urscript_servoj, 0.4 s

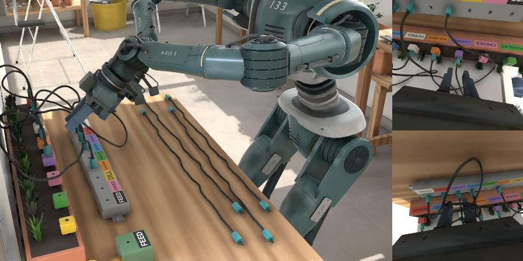R joints 94 38 -113 113 35 -58 87, 541 -109 92, 70 14 -70, -20 98 -1, 23. L joints 97 30 -101 90 56 -56 64, 645 96 181, 70 -12 -70, 17 99 0, 24. Torso joints 358. Base. Camera 767 1131 688, -33 -82 -46, -93 37 0
servoj([1.6389, 0.6619, -1.9706, 1.9750, 0.6156, -1.0133, 1.5164]) # right
rq_move(201) # right
servoj([1.6916, 0.5206, -1.7593, 1.5638, 0.9745, -0.9834, 1.1161]) # left
rq_move(200) # left
set_torso([0.358])
set_base([0.000, 0.000, 0.0000])

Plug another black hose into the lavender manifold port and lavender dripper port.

servoj([1.7296, 0.7569, -1.9653, 2.2110, 0.6557, -1.1372, 1.5581]) # right
rq_move(200) # right
servoj([1.7770, 0.6617, -1.7322, 1.8251, 1.0035, -1.1034, 1.1761]) # left
set_torso([0.355])
